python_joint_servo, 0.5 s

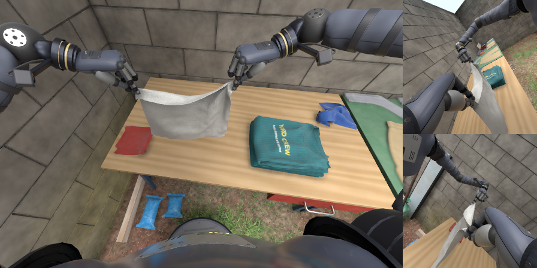R joints 121 53 -124 98 -10 56 96, 483 -131 1210, -3 42 -91, -8 90 42, 0, tips 5 45 123, 19 41 122, 6 45 63, -10 43 56, -22 42 51. L joints 65 57 -48 103 124 -67 -46, 488 148 1210, 4 -42 -91, -8 90 -42, 0, tips 10 -42 125, 18 -49 125, 6 -45 63, -10 -43 56, -22 -42 51. Torso joints 796. Base. Head -5 55. Camera 123 -7 1496, 57 -5 -82, -9 -100 0
right.servo_j([2.108, 0.923, -2.166, 1.709, -0.176, 0.971, 1.678])
right.gripper.move(0.000)
right.move_thumb(0.005, 0.045, 0.123)
right.move_index(0.019, 0.041, 0.122)
right.move_middle(0.006, 0.045, 0.063)
right.move_ring(-0.010, 0.043, 0.056)
right.move_little(-0.022, 0.042, 0.051)
left.servo_j([1.138, 0.991, -0.845, 1.797, 2.166, -1.168, -0.804])
left.gripper.move(0.000)
left.move_thumb(0.010, -0.042, 0.125)
left.move_index(0.018, -0.049, 0.125)
left.move_middle(0.006, -0.045, 0.063)
left.move_ring(-0.010, -0.043, 0.056)
left.move_little(-0.022, -0.042, 0.051)
torso.move(0.796)
base.move(0.000, 0.000, 0.000)
head.move(-0.088, 0.960)

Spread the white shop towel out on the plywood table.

right.servo_j([2.139, 1.007, -2.222, 2.045, -0.342, 0.652, 1.845])
right.move_thumb(0.016, 0.059, 0.119)
right.move_index(0.020, 0.033, 0.118)
right.move_ring(-0.011, 0.043, 0.056)
right.move_little(-0.021, 0.041, 0.051)
left.servo_j([1.037, 1.058, -0.832, 1.808, 2.204, -1.226, -0.948])
left.move_thumb(0.016, -0.061, 0.118)
left.move_index(0.020, -0.033, 0.118)
left.move_ring(-0.011, -0.043, 0.055)
left.move_little(-0.022, -0.042, 0.050)
head.move(-0.085, 0.960)
